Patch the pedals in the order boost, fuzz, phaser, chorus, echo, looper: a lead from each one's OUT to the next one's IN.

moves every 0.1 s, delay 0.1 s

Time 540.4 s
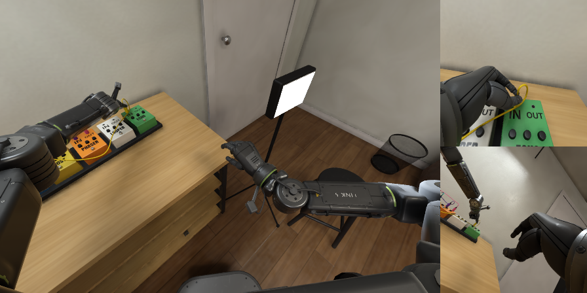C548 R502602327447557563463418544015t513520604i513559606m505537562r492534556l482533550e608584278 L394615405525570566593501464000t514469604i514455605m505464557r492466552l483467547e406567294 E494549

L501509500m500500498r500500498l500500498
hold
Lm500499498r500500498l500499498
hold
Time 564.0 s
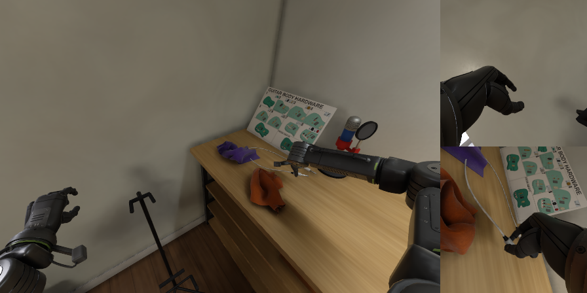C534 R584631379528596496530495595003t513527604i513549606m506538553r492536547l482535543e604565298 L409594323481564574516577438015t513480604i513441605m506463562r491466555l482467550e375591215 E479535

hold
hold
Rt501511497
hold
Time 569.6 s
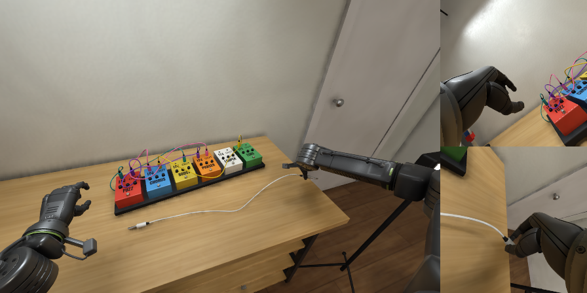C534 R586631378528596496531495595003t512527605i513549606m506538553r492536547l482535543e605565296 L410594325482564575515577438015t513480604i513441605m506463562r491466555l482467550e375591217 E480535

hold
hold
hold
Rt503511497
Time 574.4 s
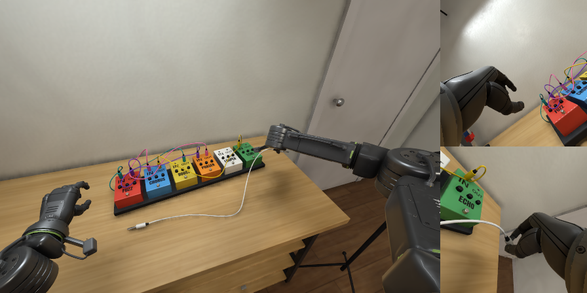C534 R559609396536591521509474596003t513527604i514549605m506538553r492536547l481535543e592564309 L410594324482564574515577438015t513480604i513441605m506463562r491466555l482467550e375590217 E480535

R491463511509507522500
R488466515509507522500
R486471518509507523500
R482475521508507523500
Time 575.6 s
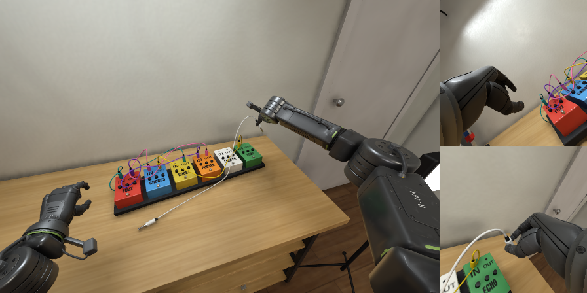C534 R539591419471586543555478580002t512528604i513548605m506538553r492536547l481535543e581563316 L410594324482564574515577438015t513480604i513441605m506463562r491466555l482467550e375590217 E480535

R479517525506508523500e471513510
R481524522506508523500
R484530518506508523500
R488536513506507521500
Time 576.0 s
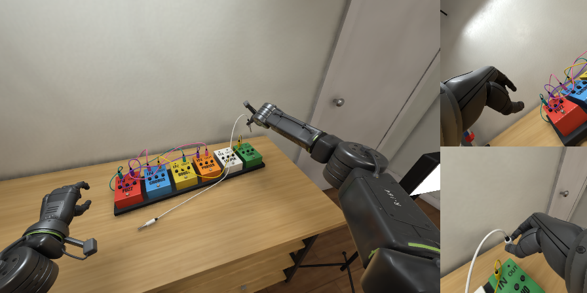C534 R532596428454572552567490574002t513528604i513548605m506538553r492536547l481535543e572568320 L410594324482564574515577438015t513480604i513441605m506463562r491466555l482467550e375590217 E480535

R492540508505506517500
R496538504503504512500
R498532501t503520492i504480491
R499522500t502513496i502487495
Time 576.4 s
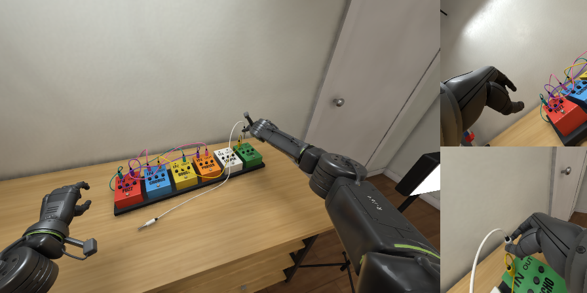C534 R529609432445560558572500569002t513528604i513548605m506538553r492536547l481535543e566576320 L410594324482564574515577438015t513480604i513441605m506463562r491466555l482467550e375590217 E480535

R500512499t502511497i502489496
hold
hold
hold
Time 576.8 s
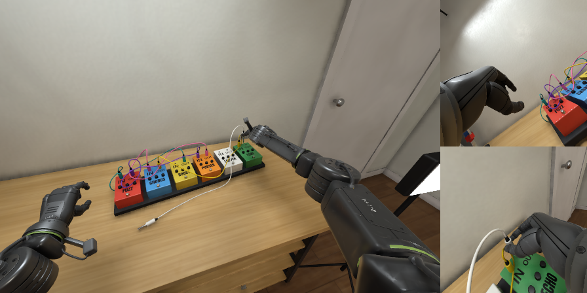C534 R529613432445559558573500569003t513527605i513548605m506538553r492536547l481535543e564579320 L410594324482564574515577438015t513480604i513441605m506463562r491466555l482467550e375590217 E480535

R505495493
R509492489
R512491487
R510492489
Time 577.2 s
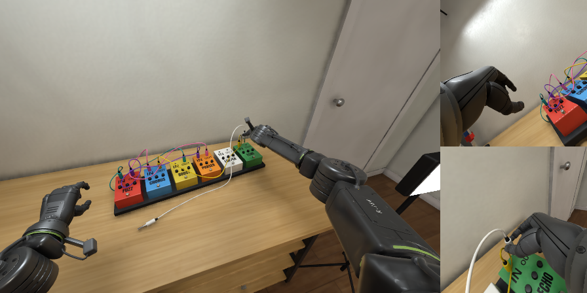C534 R531612430445559559573500568003t513527605i514548605m506538553r492536547l481535543e569578319 L410594324482564574515577438015t513480604i513441605m506463562r491466555l482467550e375590217 E480535

R507494492
hold
hold
hold
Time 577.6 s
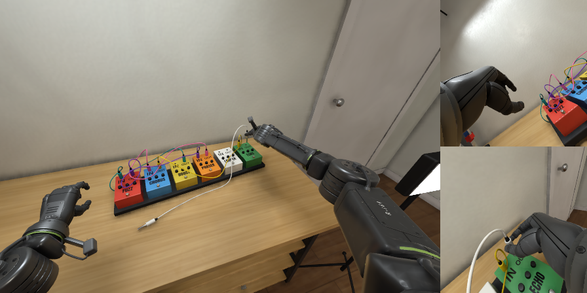C534 R532610428445559558573500569003t513527605i514548605m506538553r492536547l481535543e572578318 L410594324482564574515577438015t513480604i513441605m506463562r491466555l482467550e375590217 E480535

hold
hold
R501499498
hold
hold
R501499499
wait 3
R505495494e508495497
R509492489
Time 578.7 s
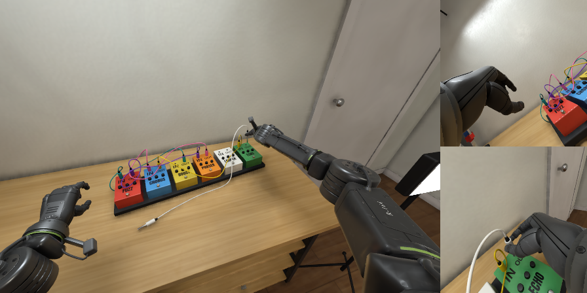C534 R533610428445559558573500569003t513527605i514548605m506538553r492536547l481535543e572578318 L410594324482564574515577438015t513480604i513441605m506463562r491466555l482467550e375590217 E480535

R511490487
R509492489
R506494492
hold
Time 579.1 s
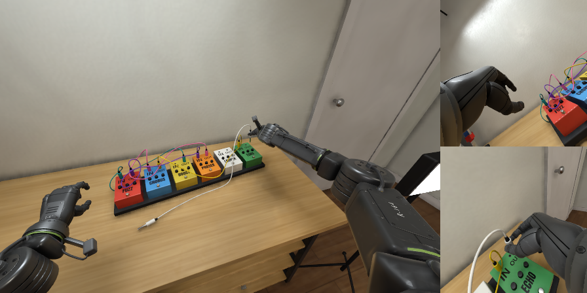C534 R536608425445559559573500569003t513527605i514548605m506538553r492536547l481535543e577576316 L410594324482564574515577438015t513480604i513441605m506463562r491466555l482467550e375590217 E480535

R502498497
hold
hold
hold
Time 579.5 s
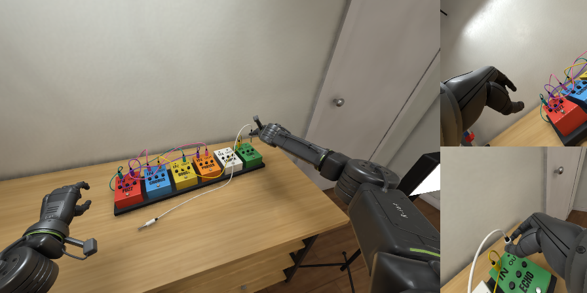C534 R537607424445559558573500569003t513527605i514548605m506538553r492536547l481535543e579576315 L410594324482564574515577438015t513480604i513441605m506463562r491466555l482467550e375590217 E480535

R498504505501500501500
R495510513501500502500
R492516520501500504500
R491520522501500505500t502513496
R494520516t502516495i502486495
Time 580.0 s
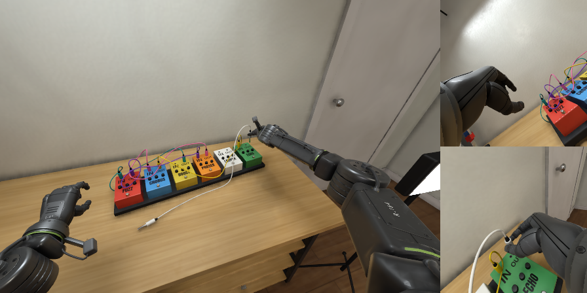C534 R535611428443557559573502569003t513527605i514548605m506538553r492536547l481535543e571578318 L410594324482564574515577438015t513480604i513441605m506463562r491466555l482467550e375591217 E480535

R497519509501501503500t503518493i503484493
R499515503t503520492i504482492
R500511500t502512496i502488496
R500507499500500500500t502511496i502489496
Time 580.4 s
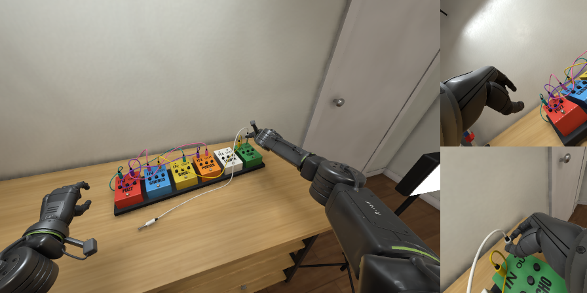C534 R534617432441555559573504569002t513528604i514549605m506538553r492536547l481535543e566581319 L410594324482564574515577438015t513480604i513441605m506463562r491466555l482467550e375590217 E480535

R500504498
Rt501512496i502488495
Rt501515495i502485494
Rt501517494i502484493
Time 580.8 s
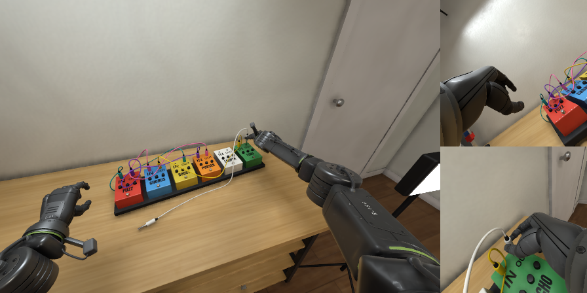C534 R534618432441555560573504569003t514527604i514548605m506538553r492536547l481535543e565582320 L410594324482564575515577438015t513480604i513441605m506463562r491466555l482467550e375591217 E480535

Rt501520493i503482492
Rt501522492i503480491
Rt501524490i504478490
R500500499
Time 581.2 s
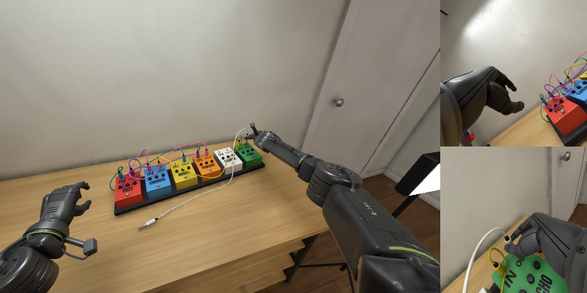C534 R534618432441555560573504569002t514528604i513548605m506538553r492536547l481535543e565582320 L410594324482564574515577438015t513480604i513441605m506463562r491466555l482467550e375591217 E480535

R500496499
R501494499502500500500
R501494499505500501500
R501497499507500502500t503516495i502483493
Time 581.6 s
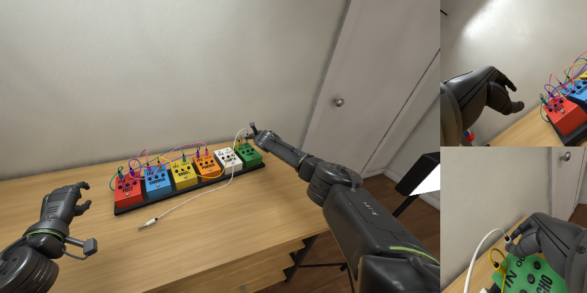C534 R534617432441554560573503569002t511529604i514549606m506538553r492536547l481535543e566582319 L410594324482564574515577437015t513480604i513441605m506463562r491466555l482467550e375590217 E480535

R500500498t504509498i501488496
R500504498t504510497
R500506499
R500506499i501489496
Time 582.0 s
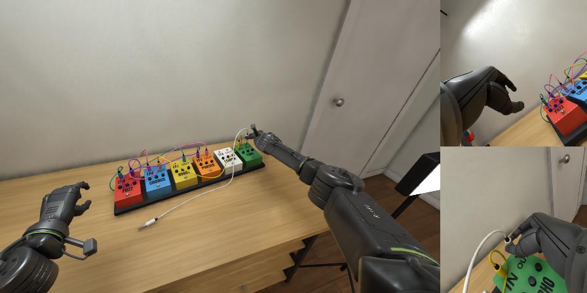C534 R534618432440550563573501569003t512527605i514549606m506538553r492536547l481535543e566584318 L410594324482564574515577438015t513480604i513441605m506463562r491466555l482467550e375590217 E480535

R500505499
hold
hold
R500500498
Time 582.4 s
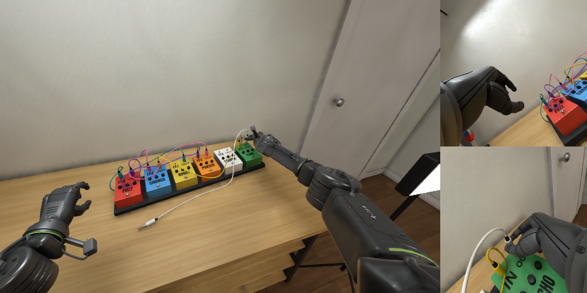C534 R534619432440550563573501569003t513527605i513549606m506538553r492536547l481535543e565584318 L410594324482564574515577438015t513480604i513441605m506463562r491466555l482467550e375590217 E480535

hold
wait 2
R500500498t502514496i503486495
R500502499t502514495i503486494
R500504499
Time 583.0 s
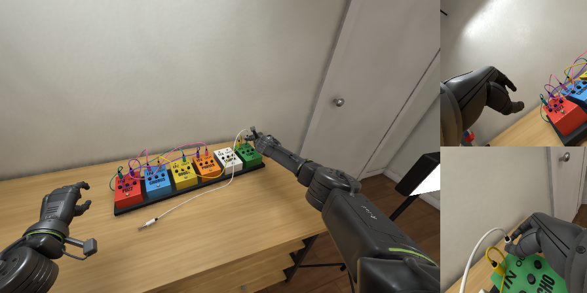C534 R534620432440550563573501569003t513528605i514549606m506538553r492536547l481535543e565585318 L410594324482564574515577438015t513480604i513441605m506463562r491466555l482467550e375590217 E480535

R500505499i501485494
R500506499499500499500t501515495i501486494
R500507499497500497500t501516495i502485494
R500508499496500496500t501519493i503482492
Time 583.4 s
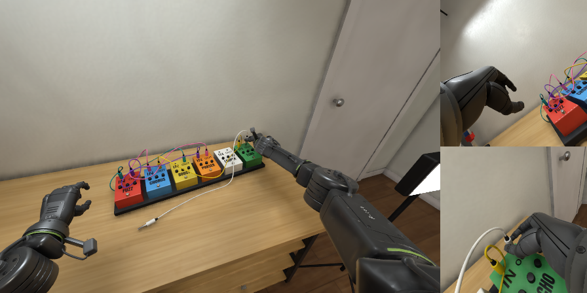C534 R533621433441551562573500569003t514527604i514548605m506538553r492536547l481535543e563585319 L410594324482564575515577438015t513480604i513441605m506463562r491466555l482467550e375591217 E480535

R500508499495500496500t500522491i503479490e492495504
R500507500t500525490i501476488e493494504
Rt501527487i501474485
Rt502529485i504471483
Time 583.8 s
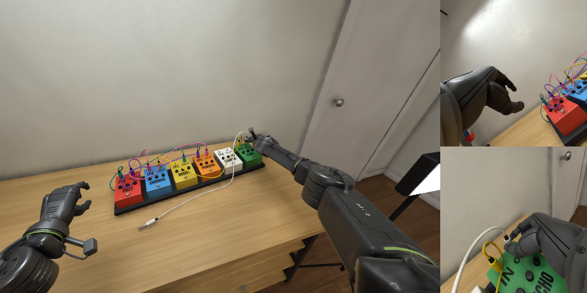C534 R533623433442555560573501569002t515528604i515548605m506538553r492536547l481535543e562584320 L410594325482564574515577438015t513480604i513441605m506463562r491466555l482467550e375591217 E480535

Rt502529486
hold
hold
R500502499t501516495i503485494
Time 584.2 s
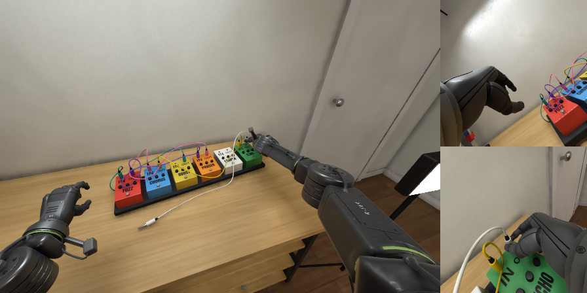C534 R533623433442555560573501569002t514528604i514548605m506538553r492536547l481535543e562583320 L410594325482564575515577438015t513480604i513441605m506463562r491466555l482467550e375591217 E480535

Rt500501500i501500500
R500501499t500499500i499501500
R500499499499500499500t499499500i498502500
R500495499498500497500t499499499i498502499
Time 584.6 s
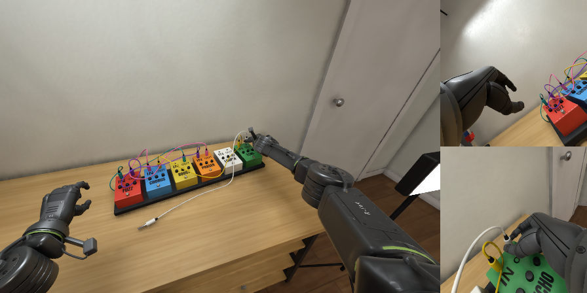C534 R533623433442556560573501569005t515526605i514550606m506538553r492536547l481535543e562583320 L410594324482564574515577438015t513480604i513441605m506463562r491466555l482467550e375590217 E480535

R499490498496500495500t499498499i499502499
R499486498493500493500t500497499i500503500
R498484498491500491500
R498485498491500491500t500499500i500503500m500500502r500499503l500500502
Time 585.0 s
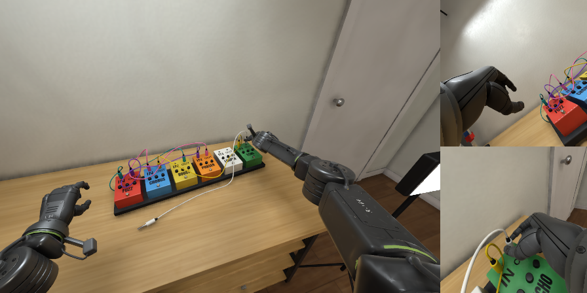C534 R533620433446562557573500569009t514524604i513553605m506538553r492536547l481535543e562580320 L410594324482564574515577438015t513480604i513441605m506463562r491466555l482467550e375590217 E480535

R498488498493499492500t499500501m500499506l501498504
R499492498m500498506r500498506l501497504
Rl501498504
R501497498499500499500m500499503r500500503l500500502
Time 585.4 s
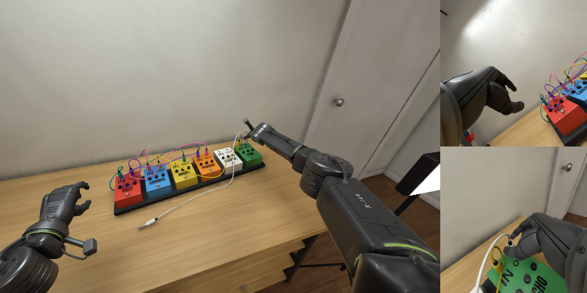C534 R533617432451570551572500569010t513523605i513555605m506536558r492534553l482533547e560576322 L410594324482564574515577438015t513480604i513441605m506463562r491466555l482467550e375590217 E480535

Rr500500502l500500502
Rr500500502
Rm500500502
R500499498t500506500i500497501m499501502l500500501
R500498498
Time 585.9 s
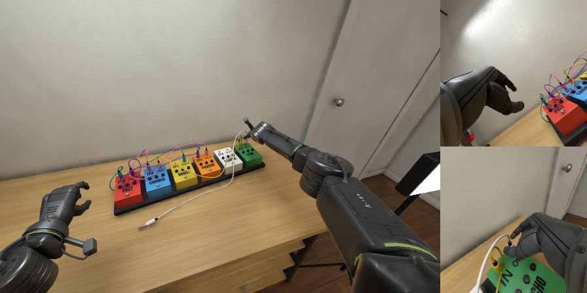C534 R533617432451571551572500569009t513523605i513555605m506535560r492534555l482533549e560576322 L410594324482564574515577438015t513480604i513441605m506463562r491466555l482467550e375590217 E480535

Ri500496500
R500498498t499505500i500494500m500501501
Rt499505500i500494500
R500499498t500505500i501494500
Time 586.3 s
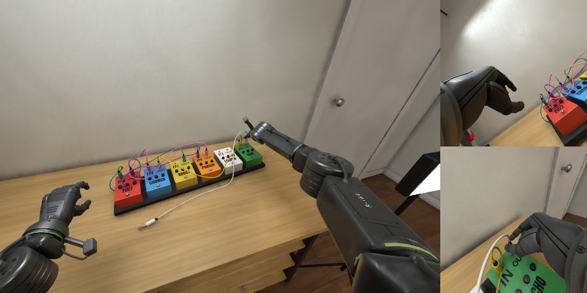C534 R533617432451571551572500569001t513530605i513550606m505536562r492534555l482533550e560576322 L410594324482564574515577438015t513480604i513441605m506463562r491466555l482467550e375590217 E480535

R500500498t500506500i501493500
R500501498t501503499i501495499
R500503498t501510496i502488496m500500498r500500499l501500499
R500505498t502517493i503482493m500500497r500500497l501500498
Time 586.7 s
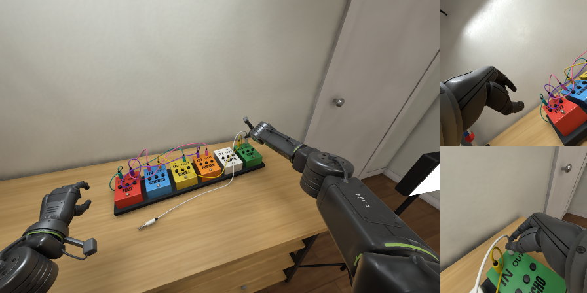C534 R533617432451571551572500569000t513532606i514548606m505537563r492534555l482533550e560576322 L410594324482564574515577438015t513480604i513441605m506463562r491466555l482467550e375590217 E480535

R499508499t501518493i503481492
R499510499m500500497l501500498
R499512499m500500497r500500498l501500498
R499515500r500500498
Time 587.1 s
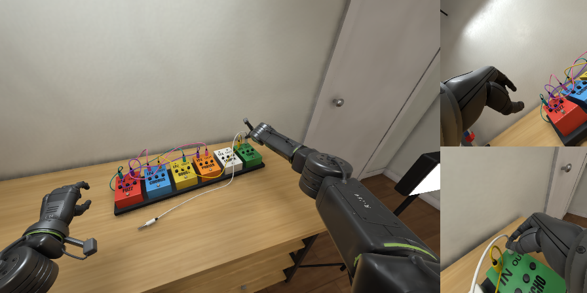C534 R533618433451570552572499569000t514533605i514546606m505537560r492534553l482533548e559576323 L410594325482564575515577438015t513480604i513441605m506463562r491466555l482467550e375591218 E480535

R499516501m500500497r500500498l500500498
R498516501
R497516501m500500498r500500498l500500498
Rm500500498r500500498
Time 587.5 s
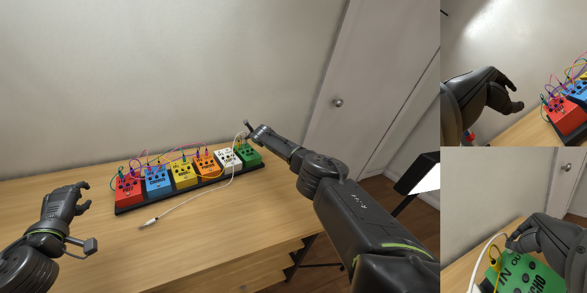C534 R533619434451570552572499569000t515533605i515546606m505537556r492534551l483533546e558577324 L410594325482564575515577438015t513480604i513441605m506463562r491466555l482467550e375591219 E480535

hold
Rt500514495i502485494m500501498r500501498l500501499
hold
R497508500
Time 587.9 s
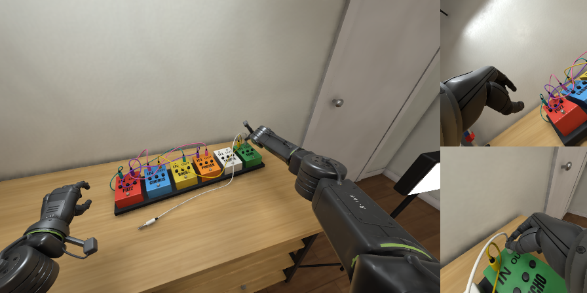C534 R533621433451570552572499569000t515533605i516546606m505537554r492534548l482533544e557578323 L410594325482564575515577438015t513480604i513441605m506463562r491466555l482467550e375591218 E480535

Rt498516494i499483493r499501500l500501500
Rt498517493i499482492r499501500
hold
hold
